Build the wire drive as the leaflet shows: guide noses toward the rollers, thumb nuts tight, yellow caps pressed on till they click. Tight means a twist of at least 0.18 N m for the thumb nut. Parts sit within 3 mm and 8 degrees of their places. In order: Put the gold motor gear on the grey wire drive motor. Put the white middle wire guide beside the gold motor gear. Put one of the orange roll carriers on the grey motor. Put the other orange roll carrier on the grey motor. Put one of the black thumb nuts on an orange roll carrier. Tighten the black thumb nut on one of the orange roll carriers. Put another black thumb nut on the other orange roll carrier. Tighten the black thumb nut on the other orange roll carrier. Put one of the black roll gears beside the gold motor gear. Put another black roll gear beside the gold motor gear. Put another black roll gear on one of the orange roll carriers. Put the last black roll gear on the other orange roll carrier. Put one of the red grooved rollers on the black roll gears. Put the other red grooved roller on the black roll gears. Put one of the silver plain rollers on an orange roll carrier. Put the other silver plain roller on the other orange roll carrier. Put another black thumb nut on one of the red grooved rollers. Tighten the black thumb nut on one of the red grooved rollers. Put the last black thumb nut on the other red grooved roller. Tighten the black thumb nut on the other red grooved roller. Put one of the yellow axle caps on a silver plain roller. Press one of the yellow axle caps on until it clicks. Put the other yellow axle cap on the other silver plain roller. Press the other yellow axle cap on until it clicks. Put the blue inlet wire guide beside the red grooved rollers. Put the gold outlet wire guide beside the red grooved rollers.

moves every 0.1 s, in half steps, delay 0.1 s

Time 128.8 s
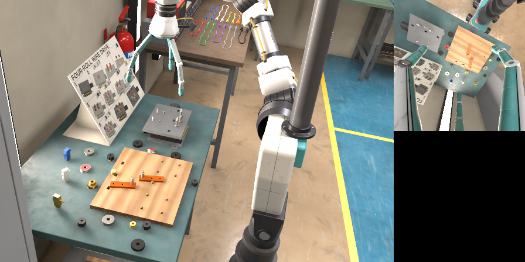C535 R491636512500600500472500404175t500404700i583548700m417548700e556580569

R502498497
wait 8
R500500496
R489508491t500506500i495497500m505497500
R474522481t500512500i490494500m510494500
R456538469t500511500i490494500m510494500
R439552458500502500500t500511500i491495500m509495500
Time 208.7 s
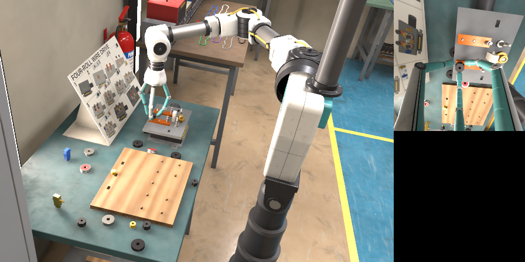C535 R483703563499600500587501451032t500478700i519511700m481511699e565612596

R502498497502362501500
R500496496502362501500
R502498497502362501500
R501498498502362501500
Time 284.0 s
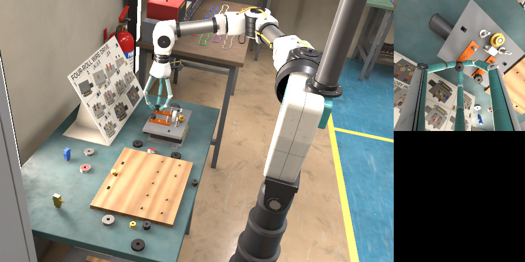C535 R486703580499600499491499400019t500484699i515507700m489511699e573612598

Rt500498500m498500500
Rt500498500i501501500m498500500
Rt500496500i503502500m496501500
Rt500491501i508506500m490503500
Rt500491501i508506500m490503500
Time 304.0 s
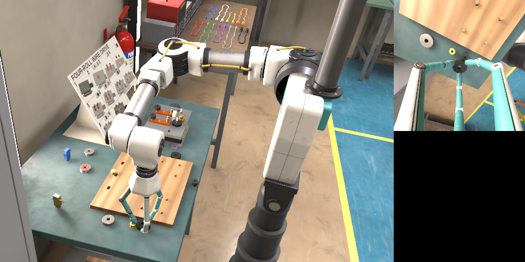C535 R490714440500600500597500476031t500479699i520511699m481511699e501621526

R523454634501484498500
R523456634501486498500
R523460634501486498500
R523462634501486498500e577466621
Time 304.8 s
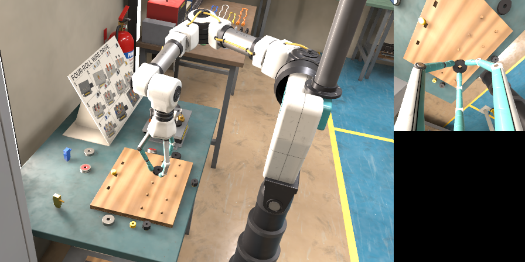C535 R496701485500600500600500493031t500480699i520512699m481511699e522610568

R523472637501486498500
R523472637500486500500
R523472637500486500500e636486581
R523474637500486500500e635486568
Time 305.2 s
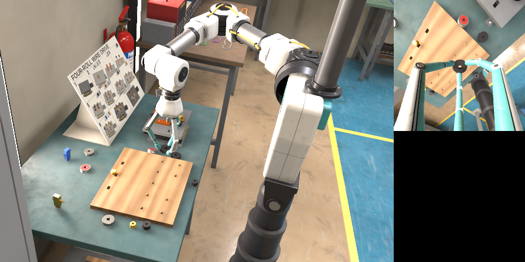C535 R500696508500600500600500501031t500480699i520512699m481511699e542607585

R523478637503484499500
R522480638503484499500
R524482639503486499500
R523484641500486500500
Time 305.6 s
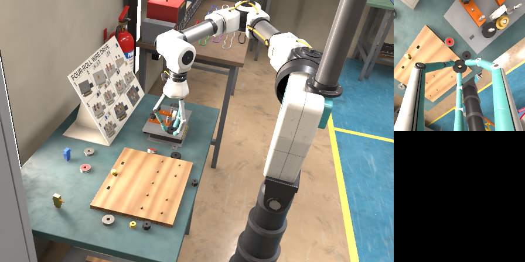C535 R504693534500600500599500511031t500480699i520512699m481511699e569606597

R522486638500486500500
R522492638502486501500
R522498631503486499500
R520506620503488499500
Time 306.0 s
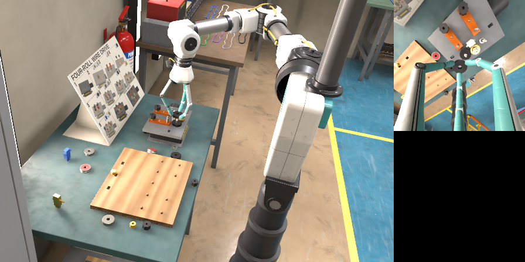C535 R507691555500600499598501517031t500480699i520512699m481511699e583608600

R518514597503490499500
R512524570
R509524541
R504516519
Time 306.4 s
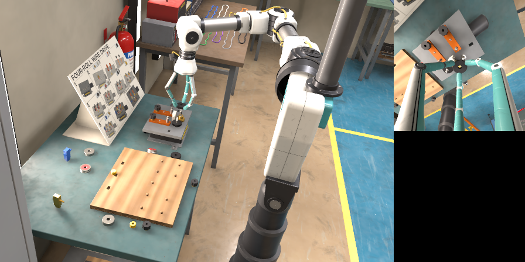C535 R510693572500600500597500523031t500480699i520512699m481511699e594610600

hold
hold
hold
hold
hold
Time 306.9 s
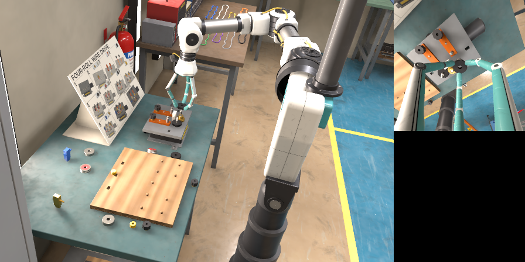C535 R511696575500600501597500524031t500480699i520512699m481511699e595610600

R500496496
R502496494
hold
R500496496
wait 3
R501498498497500501500
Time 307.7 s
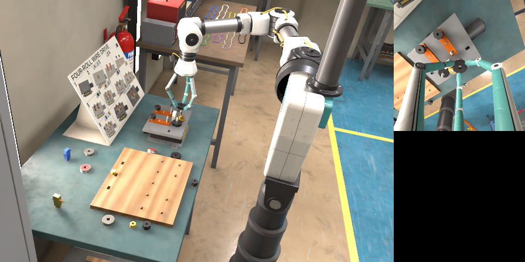C535 R510696575500600501597500524031t500480699i520512699m481511699e595610600

R499500497
R501504498
R501506498
R502508497
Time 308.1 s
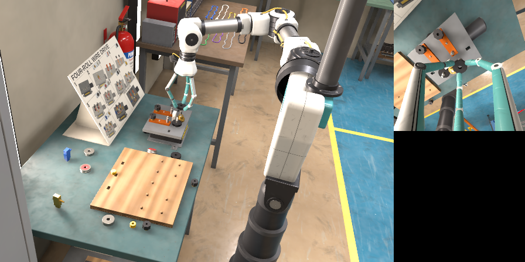C535 R510696575500600499597501524031t500480699i520512699m481511699e595610600

R502508497
R500510496
R500510496
R499510497
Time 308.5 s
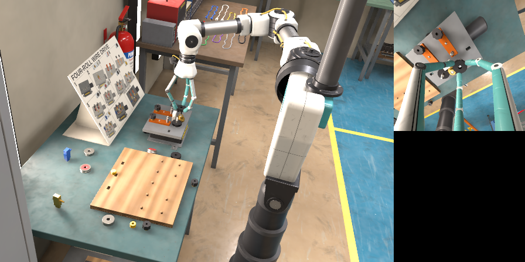C535 R510698575500600499597501524031t500480699i520512699m481511699e595611600

R501508498
R502506497
R502504497e502496501
R502502497
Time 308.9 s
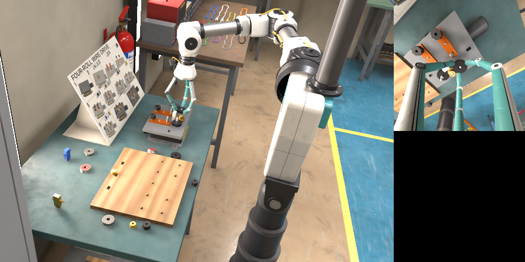C535 R510700575500600499597500524031t500480699i520512699m481511699e594611600

R499502497
R500504496
R500506496t500510498i482490494m518490494
R502506497
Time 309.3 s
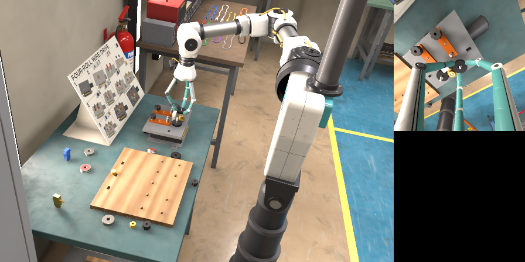C535 R510701575500600499597501524031t500480699i520512699m481511699e594611600

R502508497
R500508496
R500510496
R499508497
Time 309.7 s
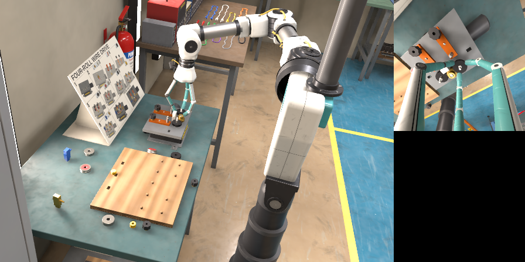C535 R510703575500600499597501524031t500479699i520512699m481511699e594611600

R499510497
R500510496
R500508496
hold
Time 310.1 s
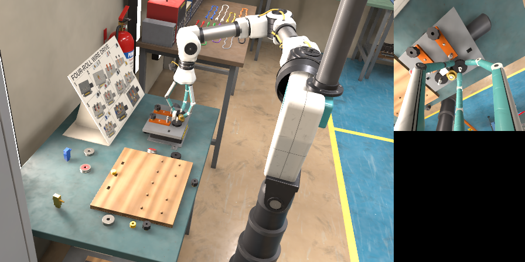C535 R510705575500600499597501524031t500480699i520512699m481511699e593611600

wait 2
Rt500508498i486493496m513492496
Rt500503499i495498499m504497499
Rt500499500i501500500m499500500
Ri501500500m499501500
Rt500498500i501500500m499501500
Rt500497500i501501500m498501500
Rt500497500i502501500
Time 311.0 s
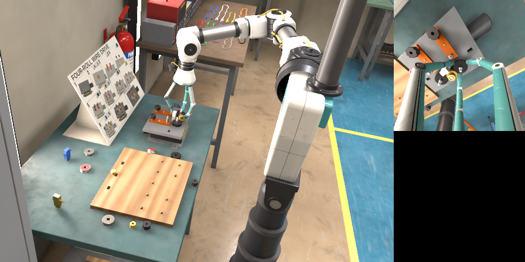C535 R510705575499600499597501524037t500477699i523513699m479513700e593612600

hold
Ri500500499
Ri498499500
R503494499i498499500
R503478499t500499500
R502458497
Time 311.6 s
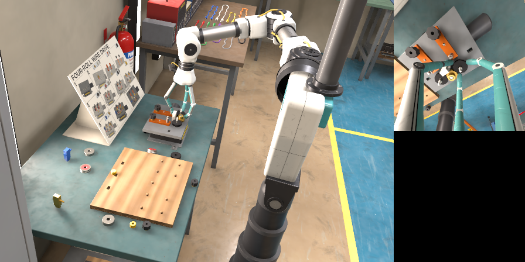C535 R510705575500600499597501524039t500475699i522513699m478514700e594611600

R501432479501506498500t500499500m499500500
R500416460501514498500i501500500
R499418428501522498500t500499500
R500434400500528500500
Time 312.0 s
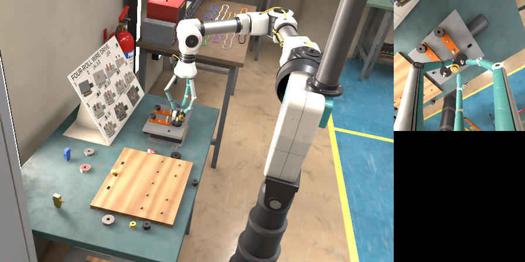C535 R510695572500600500598500519040t500474699i523513699m477514700e594610600

R500460379500532500500
R501484374500532500500
R502498406501522498500
R501500446
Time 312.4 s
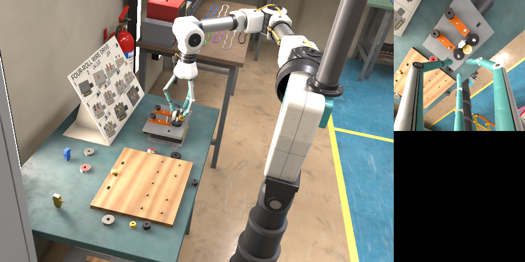C535 R510689551500600500600500501041t500473699i523513699m477514700e584608600

Re498486499
hold
hold
hold
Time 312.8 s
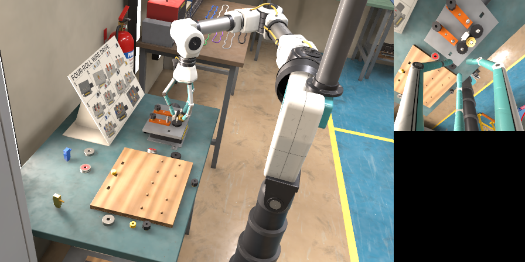C535 R510689549500600500600500499041t500473699i523513699m477514700e582607599

hold
R501508484500504500500t500505500i496498500m505497500
R501520469500508500500t500511500i491495500m510494500
R501540451500514500500t500512500i490495500m511493500
R501556436500520500500t500505500i496498500m505497500
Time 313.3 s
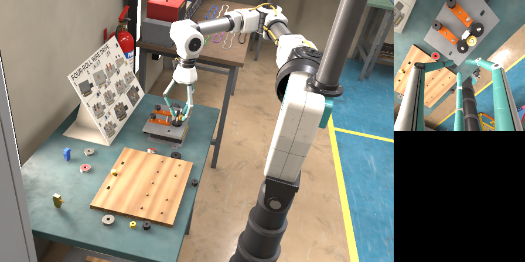C535 R510690548500600500600500498029t500479699i519511699m482511700e581607599

R501574429499526502500t500504500i496498500m503498500e449512491
R501586432499528502500t500503499i497498499m504498498
R501588443499528502500t500507498i491495497m510494496
R503584459500524500500t500499500i501500500m501500500
